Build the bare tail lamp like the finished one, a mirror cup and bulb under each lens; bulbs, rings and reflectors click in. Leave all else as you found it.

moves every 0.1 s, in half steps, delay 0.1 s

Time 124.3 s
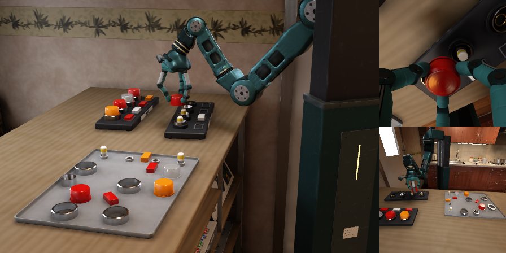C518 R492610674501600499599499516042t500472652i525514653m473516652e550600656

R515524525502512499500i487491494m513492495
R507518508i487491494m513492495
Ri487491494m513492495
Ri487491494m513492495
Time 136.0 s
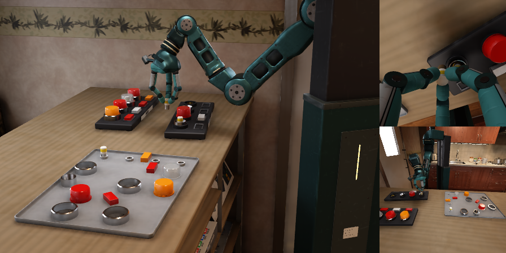C518 R484606659500600499594500534011t500487651i510506652m487508651e543597649

R524490604502526499500i466482471
R528494602502526499500i466482470
R534498601500526500500i466482470
R537508597500526500500i466482470
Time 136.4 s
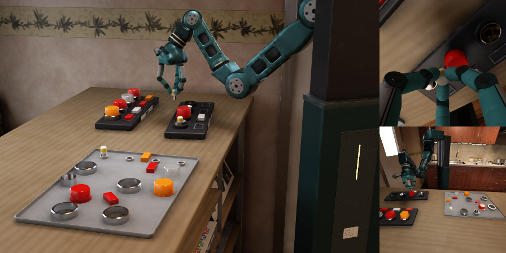C518 R490604681501600500599499515011t500487651i510506652m487508651e545595660

R541520592502524499500i466482470
R538536576502520499500i466482470m535480470
R529548556500516500500i466482470
R518548534500510500500i466482470
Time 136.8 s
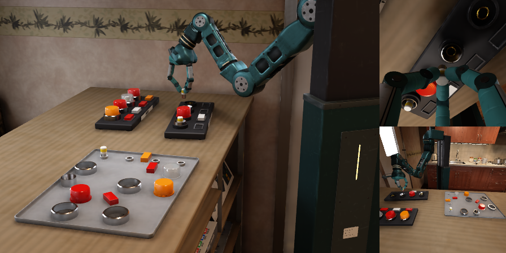C518 R498610699501600499600499498011t500487651i510506652m487508651e552595668

R510536516i466482470
R503522503i466482470
Ri466482470
Ri465482470
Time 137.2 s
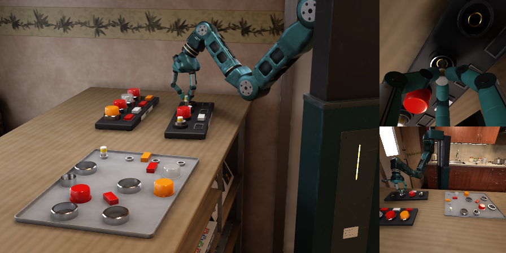C518 R499617703501600499600499496011t500487651i510506652m487508651e556599667

Ri465482470
R500500500i465482470
R500504500i465482470
R501512502500502500500i465482471
R501516502i465482471
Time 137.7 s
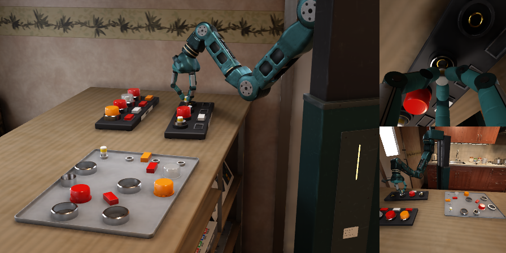C518 R499617703501600499600499496011t500487651i510506652m487508651e556599667

R500518500i465482471
R500518500i465482471
R500516500i465482471
R500512500i465482471
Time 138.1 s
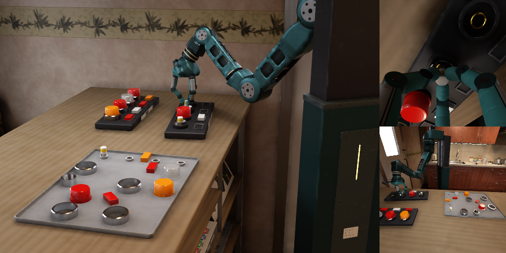C518 R499621703501600499600499495011t500487651i510506652m487508651e557600666

R500510500i465482471
R500506500i465482471
Ri465483471
Rt499530479i462480465m538478464
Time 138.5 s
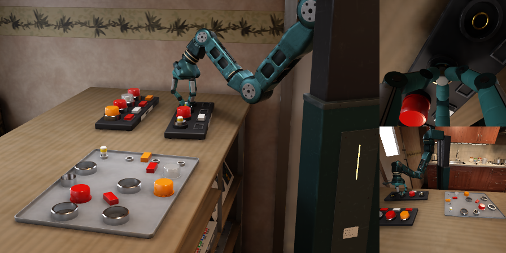C518 R499623703501600499600499495011t500487651i510506652m487508651e558601666

Rt499527483i465483471m535480470
R500502500t499531478i461480463m539478462
R500510500t499535473i458478455m542476455
R500520500t499536471i456477452m544475452
R500528500i457477453
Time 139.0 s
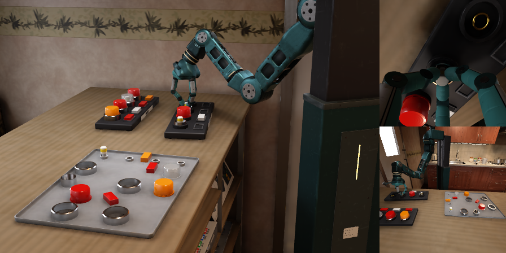C518 R499623703500600500600500495010t500487651i510506651m487508651e558601665

R500536500i457477454m543475454
R500540500i457475452m543475455
hold
R500528500
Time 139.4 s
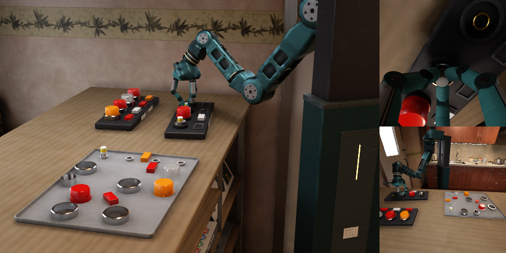C518 R499623703499600501600501495010t500488650i510506651m487508650e559601665

R500514500
R500504500
R500498500
R500494500
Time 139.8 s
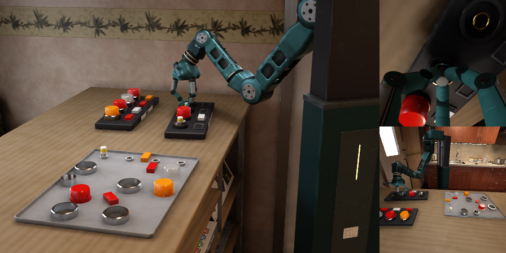C518 R499623703501600499600499495010t500487650i510506651m487508651e558601665

hold
Rt500533476i460477459m540477461
Rt500536472i457475452m543475455
Rt500535473i459476455m542476457
R500496500t500518490i476486483m524486484
R500498500t500499500i499500500m501500500
R500500500i501500500m499500500
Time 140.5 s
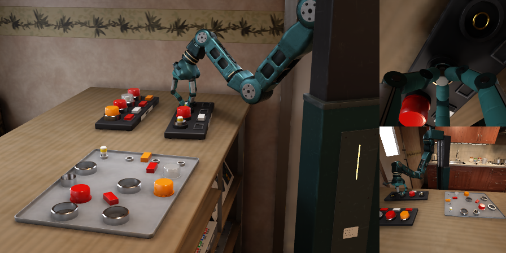C518 R499623703501600499600499495011t500487651i511506652m486508651e558601665

Rt500499499i501501499
Rt500499499i501500499m499500499
R500500500t500498499i501501499m499501499
R500496500t500498500i501501500
R500490500m499501500
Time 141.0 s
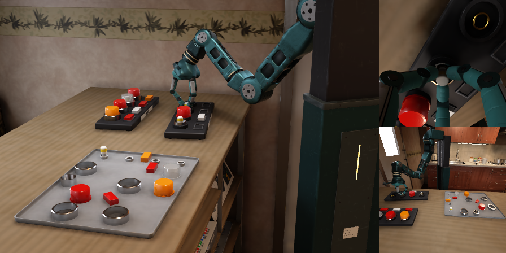C518 R499623703501600499600499495017t500484650i513508651m484509651e558601665

R500480500t500501500
R500470500t500500501i502501500
R500474500t500498501i504502501m500500501
Rt500497501m499500501
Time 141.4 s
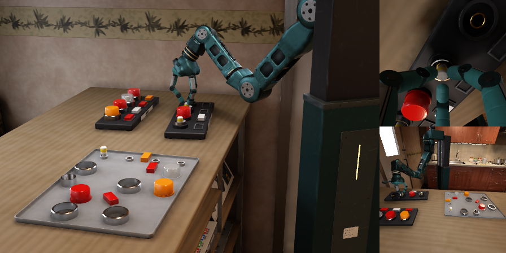C518 R499619703501600499600499495018t500483651i514508652m483510651e557599667

R502498499t500497501i503502501
Rt500498501
Rt500500501i499499500m497502500
Rt500510500i491495500m484509500
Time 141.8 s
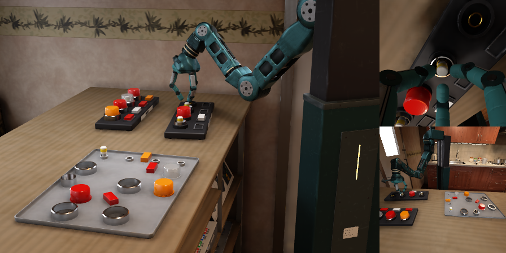C518 R499617703501600499600499495024t500480652i518510652m482510652e556599667

Rt500510500m484509500
Rm484509500
hold
hold
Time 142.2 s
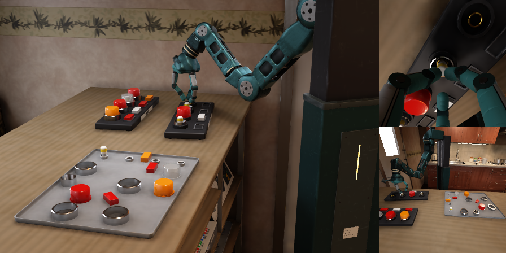C518 R499617703501600499600499495024t500489652i509505653m466520652e556599667

hold
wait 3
R500494500
R499488498
R497476484500496500500
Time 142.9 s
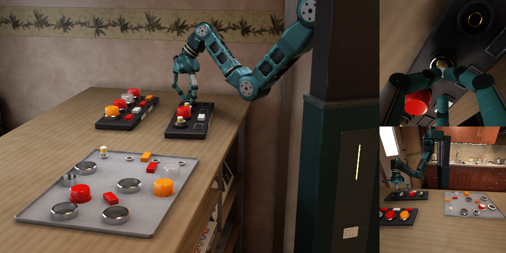C518 R499617703501600499600499495026t500490652i509505652m463521652e556599667

R492466465500492500500
R487468441500488500500
R484478421500484500500
R483490405500480500500
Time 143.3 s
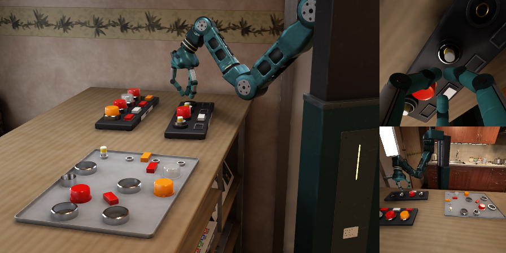C518 R498611696501600500600499500026t500490652i509505652m463521652e553598666

R480498397500476500500
R479502393500474500500
R479500393500474500500
R479500393498474501500
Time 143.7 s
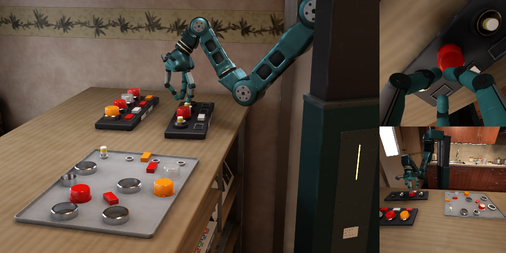C518 R494610675500600501599499517026t500490652i509505652m463521652e551600656

R478500396497476499500
R478502396498474501500
R480504395500474500500
R480506395500474500500
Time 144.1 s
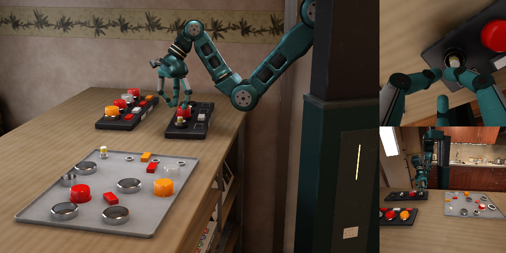C518 R489610652501600500594499535026t500490652i509505652m463521652e548601645

R479506393498474501500
R480506395498474501500
R480506395498476501500
R477504394498476501500
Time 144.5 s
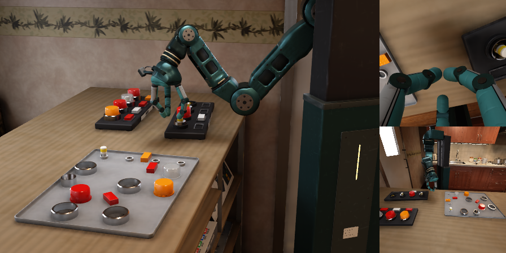C518 R485611630501600500585499552026t500490652i509505652m463521652e545601635

R479506393500476500500
R480506395500478500500
R480506395498478501500
R480508395498478501500
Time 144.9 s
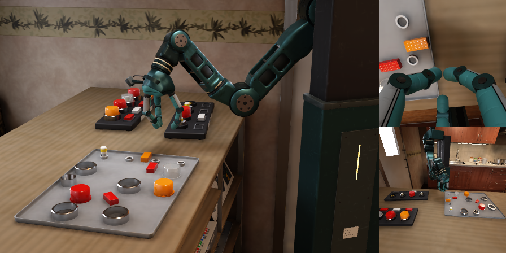C518 R480613607501600501575499566026t500490652i509505652m463521652e542598624

R479510399499480503500
R483518413499484503500
R487526430498488501500
R492528456498492501500
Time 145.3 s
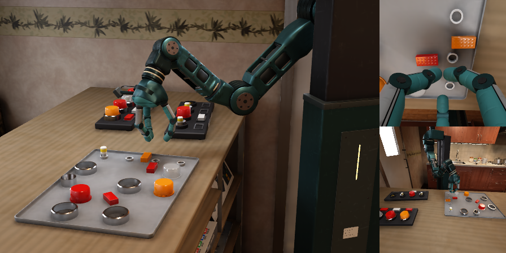C518 R476615586500600501565499576026t500490652i509505652m463521652e540594614

R495522479
R498514494
hold
hold
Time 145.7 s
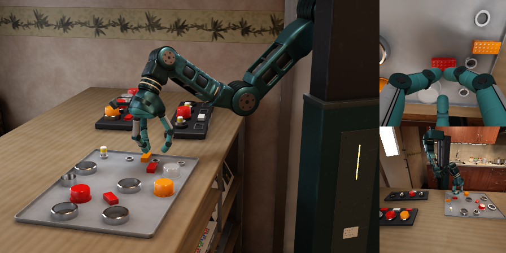C518 R475620579500600500562500579026t500490652i509505652m463521652e540594612

hold
R494508502
R489516504
R489530504
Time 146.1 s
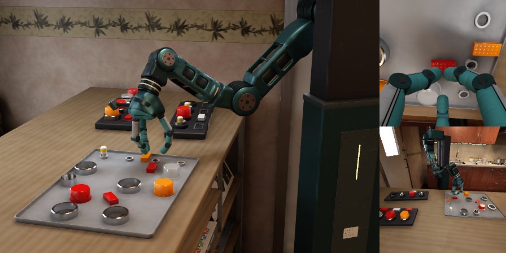C518 R474621580500600500562500579026t500490652i509505652m463521652e540594612

R492540503
R498546501
R500540500
R502528499
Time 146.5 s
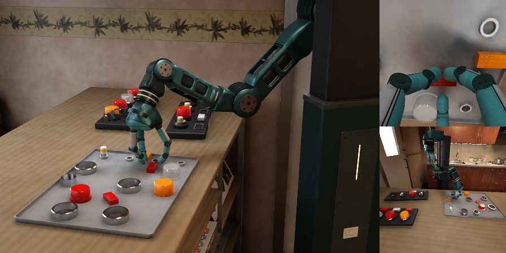C518 R473630580500600500562500579026t500490652i509505652m463521652e541596613

R500514500
R500506500
hold
hold
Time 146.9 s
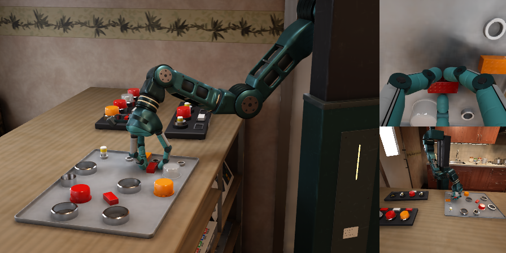C518 R473633580500600500562500579026t500490652i509505652m463521652e543597613

hold
Rm502499501
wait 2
Rm502499501
hold
Rm502499501
hold
Rm502499501
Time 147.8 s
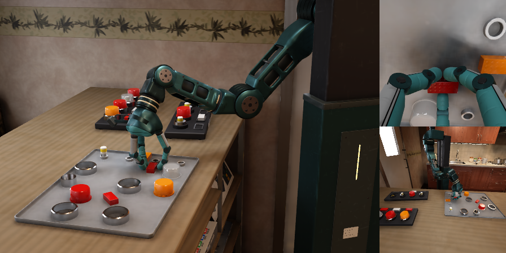C518 R473633580500600500562500579023t500490652i509505652m466520654e543597613

hold
Rm502499501
hold
Rm502499500
Rm504498499
Rm503498500
hold
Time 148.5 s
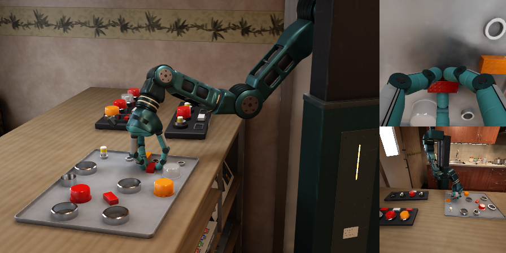C518 R473633580500600500562500579020t500490652i509505652m470517655e543597613

Rm502499500
Rm503498500
hold
hold
Rm503498500
hold
Rt500501500
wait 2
R500496500
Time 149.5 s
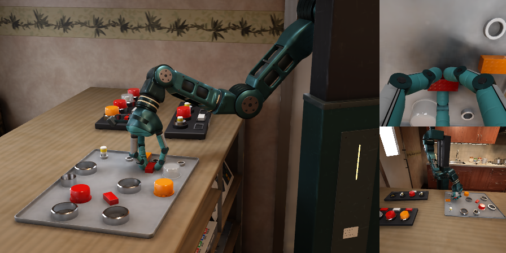C518 R473632580500600500562500579018t500490653i509505653m473516656e543597613

R500484500e500484500
R500468500e500468500
R500456500e500456500
R500446500e497454499
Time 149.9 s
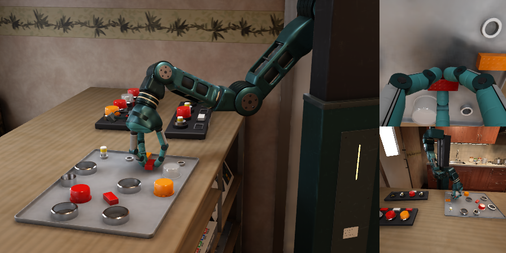C518 R472629580500600500562500579018t500490653i509505653m473516656e543594613

R500446500e497454499
R500452500e497456499
R501460502e500458500
R500460500e500458500
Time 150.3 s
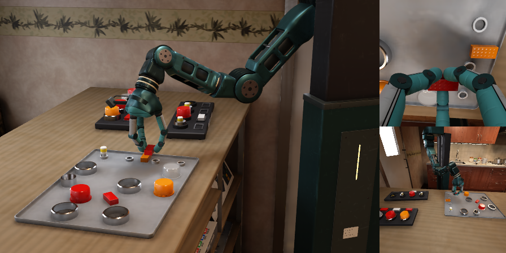C518 R472618580500600500562500579018t500490653i509505653m473516656e542584613

R502458499e500458500
R502458499e500458500
R500464500e502460499
R500476500e503464501
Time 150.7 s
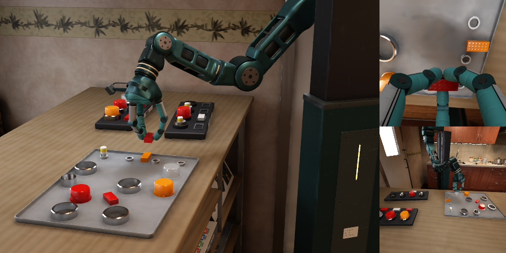C518 R473609580500600500562500579018t500490653i509505653m473516656e542575613

hold
hold
hold
hold
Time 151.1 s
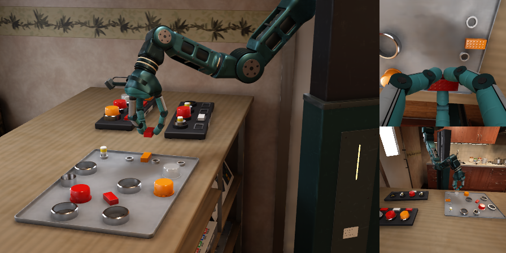C518 R473607580500600500562500579018t500490653i509505653m473516656e543571613

hold
R507492515500498500500
R515484531
R524488553500496500500
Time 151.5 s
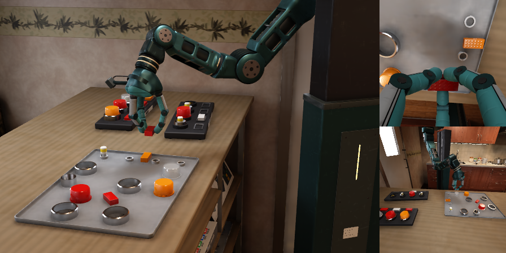C518 R473605582500600500561500579018t500490653i509505653m473516656e543571614

R530496572500494500500
R537504587499494498500
R542508594501494497500
R544512599501494497500
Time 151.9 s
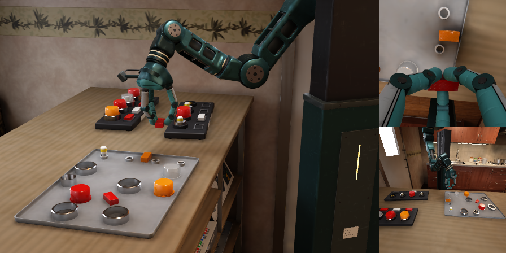C518 R480605598500600499558500581018t500490653i509505653m473516656e548576621

R543512597
R543512597499498498500
R543512597
R541512598
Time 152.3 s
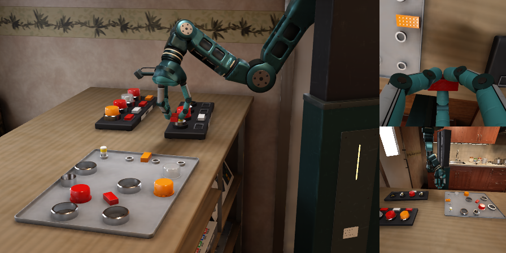C518 R490607618501600499556500583018t500490653i509505653m473516656e556582631

R542512600
R543512597501502497500
R543514597501504497500
R541518596502504499500
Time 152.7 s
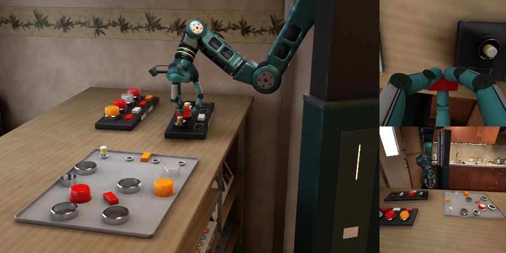C518 R499610639501600499557500582018t500490653i509505653m473516656e563585639

R541524590502504499500
R531538568501504497500
R518550540
R508546516
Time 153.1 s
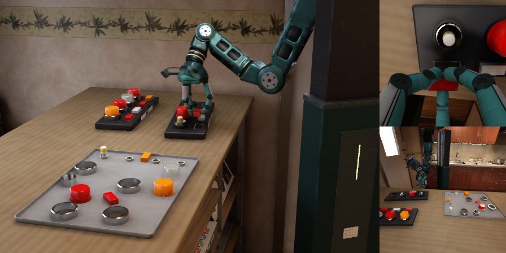C518 R506617656502600499559499581018t500490653i509505653m473516656e569587644

R501532504
hold
R500504500
R500500500
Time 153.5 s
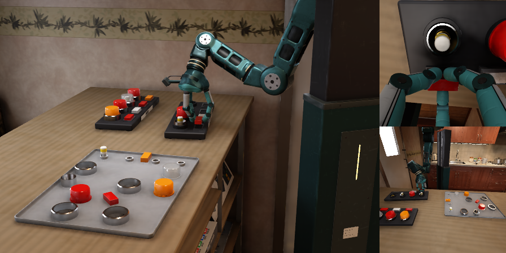C518 R507622657502600500559499581018t500490653i509505653m473516656e571587644

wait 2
R499506498
R501512497
R502514499
R502514499
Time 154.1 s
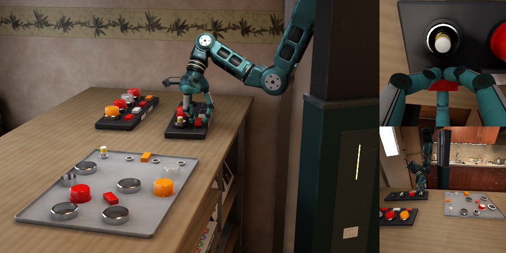C518 R507624657502600500559499581018t500490653i509505653m473516656e571588644

R500512500
R500510500
hold
hold
